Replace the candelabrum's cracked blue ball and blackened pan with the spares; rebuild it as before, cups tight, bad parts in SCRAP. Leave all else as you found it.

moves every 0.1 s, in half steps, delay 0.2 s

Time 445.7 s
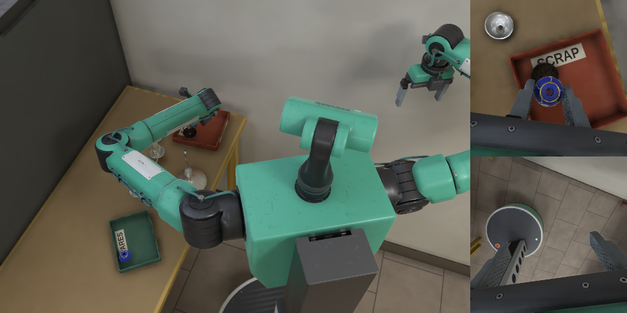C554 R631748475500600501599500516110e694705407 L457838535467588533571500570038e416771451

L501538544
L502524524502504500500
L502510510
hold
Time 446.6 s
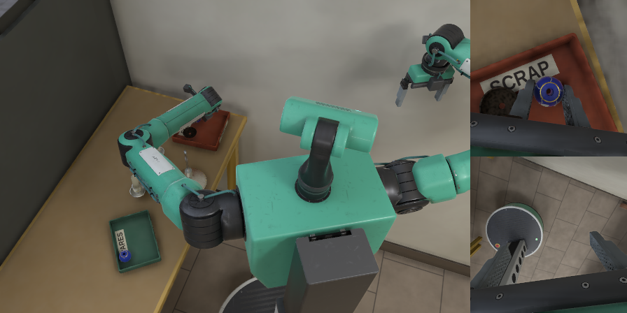C554 R631748475500600501599500516110e694706407 L458849549469588536576500566038e424776456

L500506498
L500506498
L500504498
L500504498
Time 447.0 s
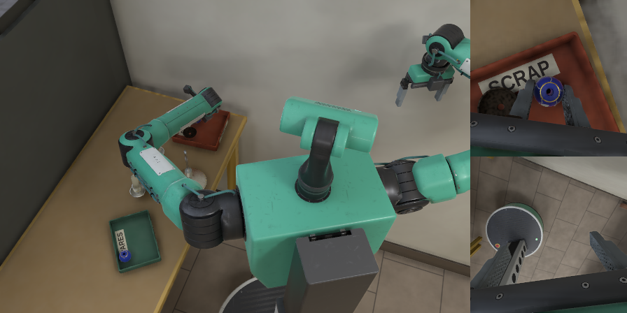C554 R631748475500600500599500516110e694706407 L458851549469588536575500566038e425776456

L499506496
L500498498
hold
L498498498
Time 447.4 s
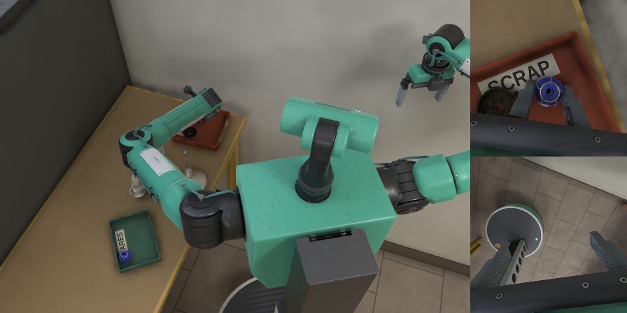C554 R631748475500600501599500516110e694706407 L458851549469588536575500566038e425776456

hold
hold
hold
L500498498500500500512
hold
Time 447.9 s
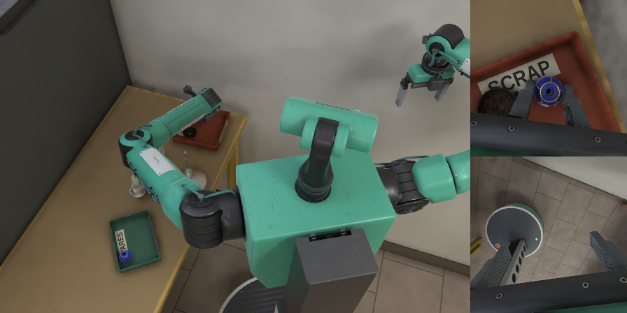C554 R631748475500600501599500516110e694706407 L458851549469588536576500566038e424776456

hold
hold
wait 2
L503486491
L508470485
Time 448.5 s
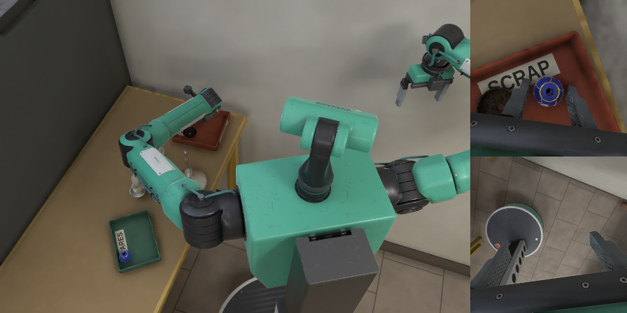C554 R631748475500600500599500516110e694706407 L458851549469588536576500566050e425776456

L514444471500502500500
L515424455500508500500
L503414431500518500500
L488416409500528500500
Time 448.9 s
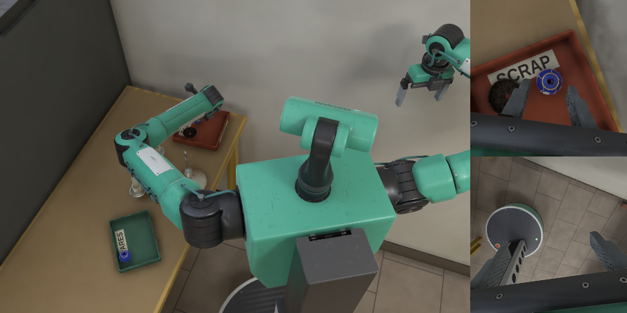C554 R631748475500600500599500516110e694706407 L461841544470588537577500564050e419772454

L471428393500536500500
L462440389500538500500e406454404
L455452386500540500500
L451460384498540500500
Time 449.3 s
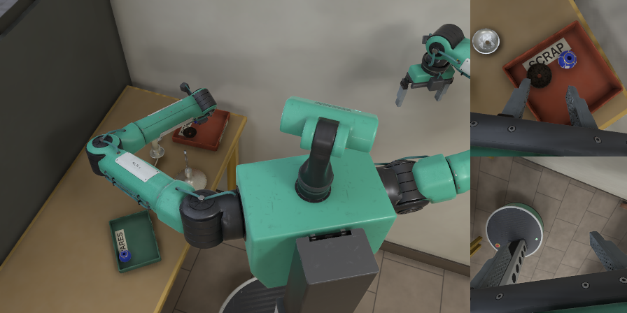C554 R631748475500600500599500516110e694706407 L457825524479588543590500544050e401763437

L447468383498538500500
L445472383500538500500
L443478382500540500500
L443482382498540500500
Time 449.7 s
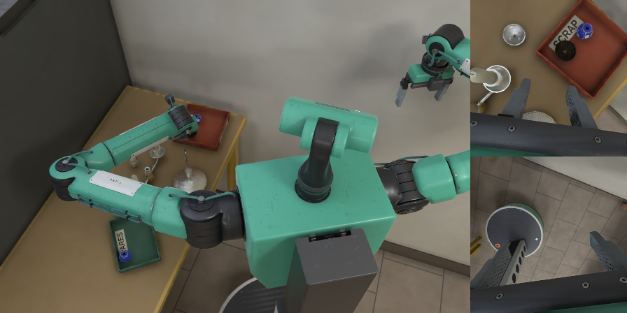C554 R631748475500600500599500516110e694706407 L446818500492588547598500517050e385756410

L441484382498540500500
L441488384500538500500
L441492382500538500500
L441494382498540500500
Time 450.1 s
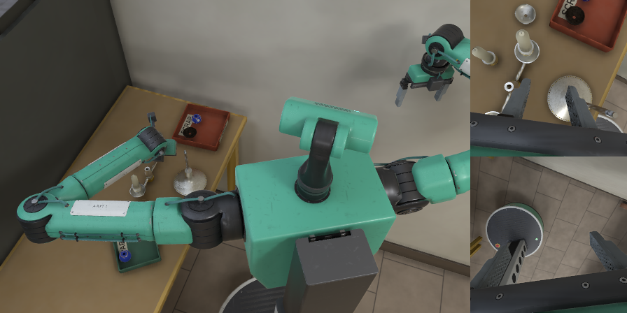C554 R631748475500600500599500516110e694705407 L434814475505588547599500489050e379748375

L441498382498540500500e534460343
L441500384500540500500
L441506384500538500500
L441512382500540500500
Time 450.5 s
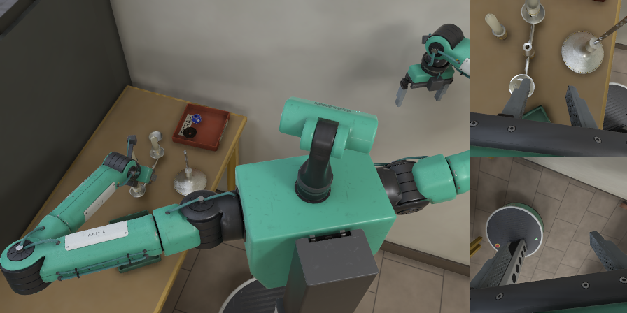C554 R631748475500600501599500516110e694705407 L421814451519588544592500462050e386739342

L441516382500540500500e558478406
L443522382500540502500e557492414
L447530383500540502500e550500433
L452540386500540500500e540504449
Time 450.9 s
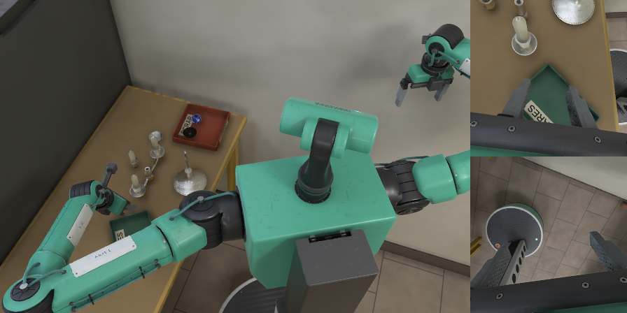C554 R631748475500600500599500516110e694705407 L409817426530588537578500438050e398734320

L459556395500540500500e526510470
L472570411500540502500e510514486
L492574438498540502500e489514510
L507570467498536502500e477516524
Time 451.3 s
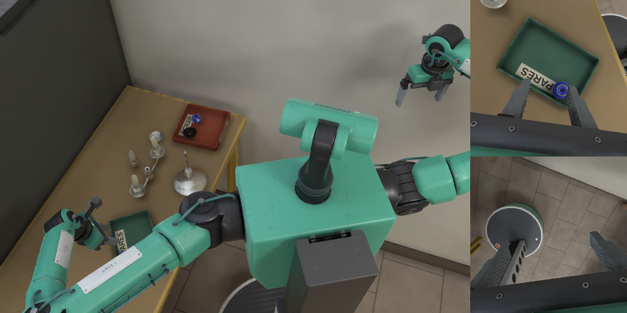C554 R631748474500600501599500516110e694705407 L400829404539588528558501418050e404736312

L514552488498528500500
L512532496500516500500
L508512499500508500500
hold
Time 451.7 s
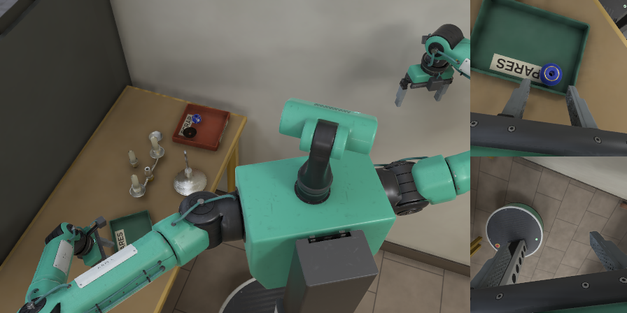C554 R631748475500600500599500516110e694705407 L402840400544588519540500408050e400739317

hold
hold
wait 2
L502500500
hold
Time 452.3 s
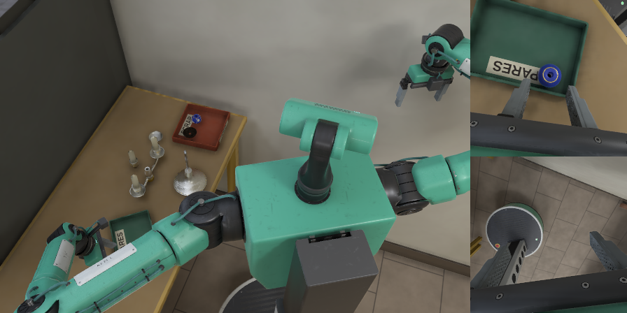C554 R631748475500600501599500516110e694705407 L402841400544588519539500408050e400739317

L502500500
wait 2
L506506501
L512518502
L519534507
L524544508
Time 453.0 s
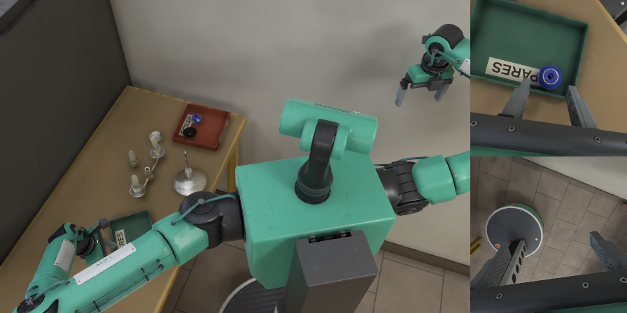C554 R631748475500600501599500516110e694705407 L404843401544588519539500408050e398739319

L521538507
L515526504
L508512501e497510505
Le501504496
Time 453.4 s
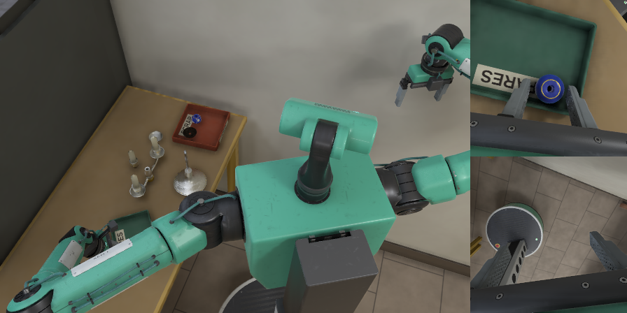C554 R631748475500600501599500516110e694705407 L408851402544588519539500408050e395741324

hold
hold
L502498500500500500494
L502498498
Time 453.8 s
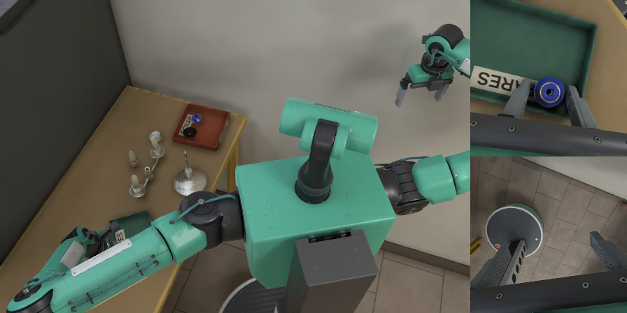C554 R631748475500600501599500516110e694705407 L408851402544588519539500408050e395741324

L500498498500500500494
hold
L500498498500500502494
L502500498
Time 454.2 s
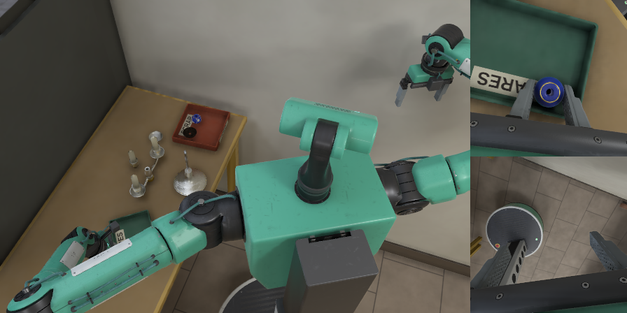C554 R631748475500600501599500516110e694705407 L408851402544588519539500408037e395741324

L502500498500500500500
hold
L502500500500500500494
hold
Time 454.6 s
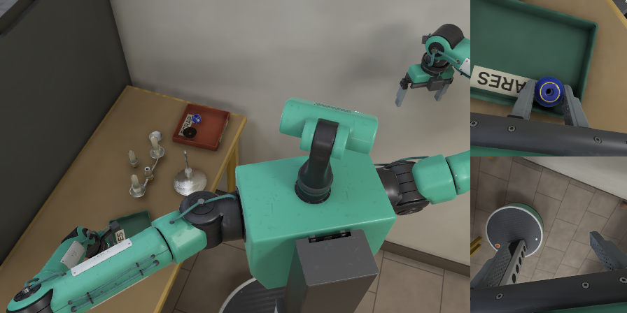C554 R631748475500600501599500516110e694705407 L408851402543588519539500408036e395741324

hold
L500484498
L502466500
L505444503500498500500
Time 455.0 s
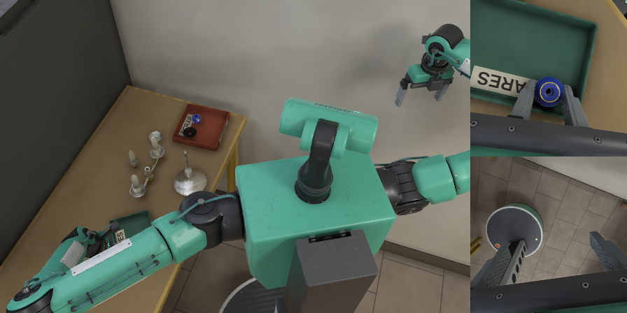C554 R631748475500600501599500516110e694705407 L408850402543588519539500408035e395741323

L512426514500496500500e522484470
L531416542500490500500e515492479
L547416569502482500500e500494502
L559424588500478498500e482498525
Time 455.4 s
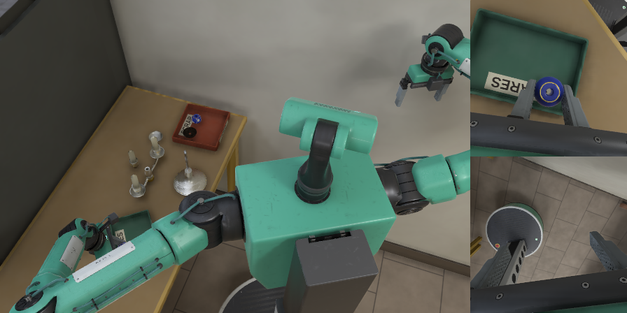C554 R631748474500600501599500516110e694705407 L411836406542588520543500410035e399738318

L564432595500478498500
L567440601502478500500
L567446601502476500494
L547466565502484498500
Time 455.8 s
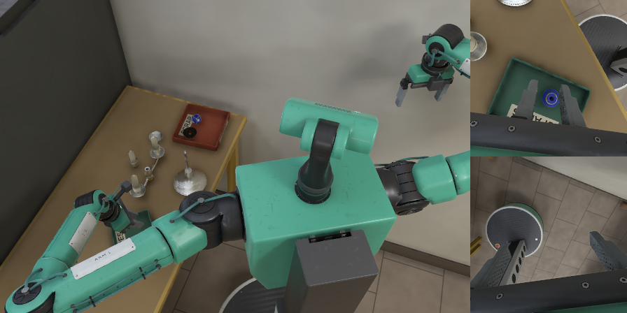C554 R631748475500600501599500516110e694705407 L424822426539588526556500417030e393738327

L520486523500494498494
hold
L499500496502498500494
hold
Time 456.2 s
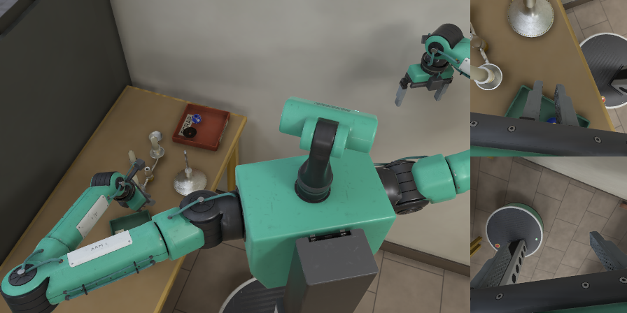C554 R631748475500600501599500516110e694705407 L430817435537588529562500421017e389739334

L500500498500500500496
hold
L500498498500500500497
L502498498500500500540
